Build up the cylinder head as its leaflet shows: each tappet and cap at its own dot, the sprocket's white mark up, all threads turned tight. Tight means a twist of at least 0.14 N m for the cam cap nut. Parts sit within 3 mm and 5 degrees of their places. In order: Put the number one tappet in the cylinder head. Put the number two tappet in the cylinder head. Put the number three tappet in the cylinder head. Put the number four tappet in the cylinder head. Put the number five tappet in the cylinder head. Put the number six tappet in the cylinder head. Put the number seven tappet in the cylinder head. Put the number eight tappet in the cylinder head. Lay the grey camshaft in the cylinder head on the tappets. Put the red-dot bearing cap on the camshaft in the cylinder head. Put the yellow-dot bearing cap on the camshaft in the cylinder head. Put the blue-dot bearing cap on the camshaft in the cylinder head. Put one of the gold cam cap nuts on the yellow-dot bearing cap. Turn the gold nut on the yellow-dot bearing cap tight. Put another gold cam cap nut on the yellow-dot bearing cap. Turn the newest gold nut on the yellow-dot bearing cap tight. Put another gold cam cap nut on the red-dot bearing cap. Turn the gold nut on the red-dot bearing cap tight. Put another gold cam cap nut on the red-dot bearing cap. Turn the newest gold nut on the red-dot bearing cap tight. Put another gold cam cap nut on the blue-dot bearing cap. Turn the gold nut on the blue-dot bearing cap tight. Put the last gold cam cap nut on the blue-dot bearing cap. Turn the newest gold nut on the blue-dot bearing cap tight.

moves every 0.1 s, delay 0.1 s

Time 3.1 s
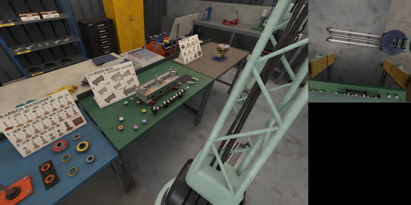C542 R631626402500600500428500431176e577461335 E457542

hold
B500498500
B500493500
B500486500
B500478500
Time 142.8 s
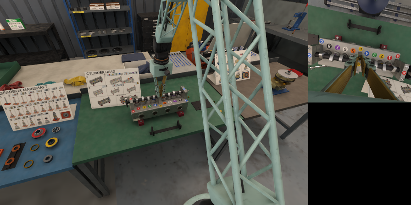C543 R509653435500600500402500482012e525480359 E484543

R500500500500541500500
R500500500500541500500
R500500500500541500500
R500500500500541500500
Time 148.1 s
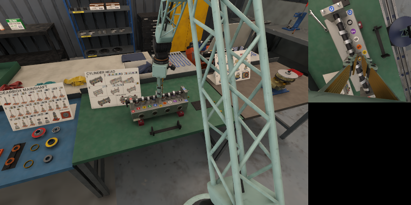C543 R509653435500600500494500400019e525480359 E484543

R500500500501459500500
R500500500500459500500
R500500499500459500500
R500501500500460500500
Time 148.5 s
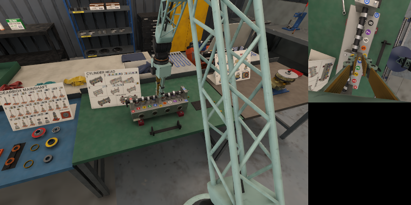C543 R509653435500600500554500416019e525480359 E484543

R500500500500459500500
R500499500500459500481
R500500500500472500500
R500500500500488500500
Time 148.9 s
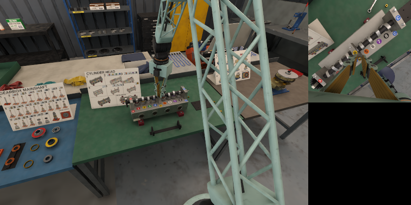C543 R509653435500600500592500460017e525479359 E484543

hold
hold
hold
R500500500500501500500
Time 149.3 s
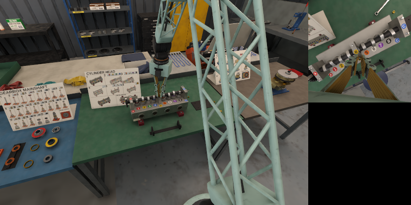C543 R509653435500600500594500465012e525480359 E484543

R500500500500513500500
R500500500500529500500
R500500500500539500500
R500500500500541500500
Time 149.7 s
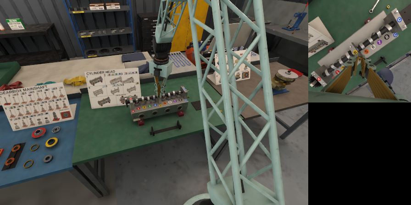C543 R509653435500600500584500446012e525479359 E484543

R500500500500541500500
R500500500500541500500
R500500500500541500500
R500500500500541500500
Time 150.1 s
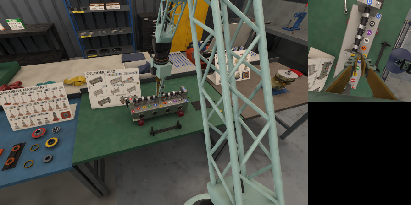C543 R509653435500600500537500407012e525480359 E484543

R500500500500541500500
R500500500500541500500
R500500500500541500500
R500500500500541500500
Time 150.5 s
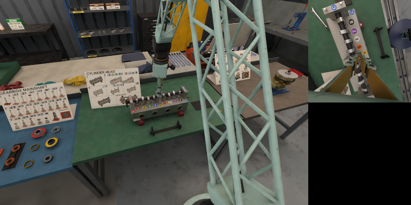C543 R509653435500600500476500403012e525480359 E484543

R500500500500541500500
R500500500500541500500
R500500500500541500500
R500500500500541500500
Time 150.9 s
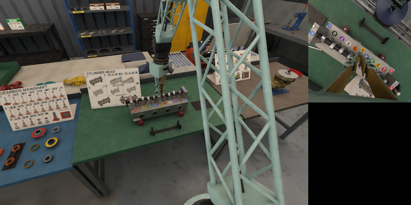C543 R509653435500600500424500435012e525480359 E484543

R500500500500541500500
R500500500500541500500
R500500500500542500500
R500500500500541500500
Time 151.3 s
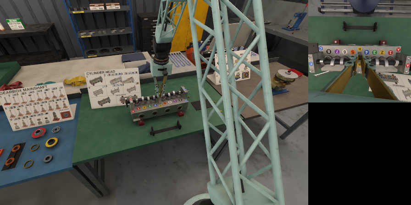C543 R509653435500600500400500492012e525480359 E484543

R500500500500541500500
R500500500500541500500
R500500500500541500500
R500500500500541500500
